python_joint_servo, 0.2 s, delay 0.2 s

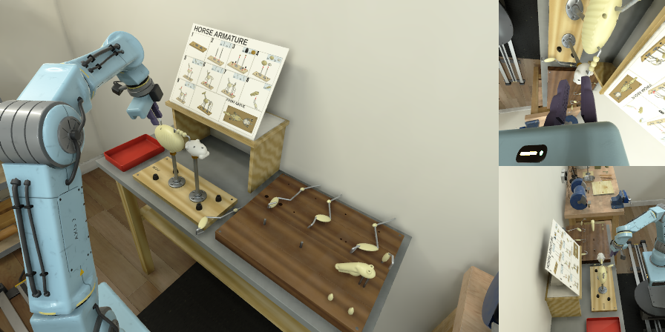R joints -47 16 -12 77 -36 87 73, 493 285 307, 33 -5 -94, 82 50 26, 19. Torso joints 462. Base. Camera 66 -369 714, 64 47 -61, 62 -78 6
arm.servo_j([-0.822, 0.278, -0.204, 1.347, -0.634, 1.526, 1.267])
arm.gripper.move(0.019)
torso.move(0.462)
base.move(0.000, 0.000, 0.000)

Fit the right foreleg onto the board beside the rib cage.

arm.servo_j([-0.823, 0.280, -0.204, 1.345, -0.634, 1.527, 1.268])
base.move(-0.001, -0.113, 0.000)
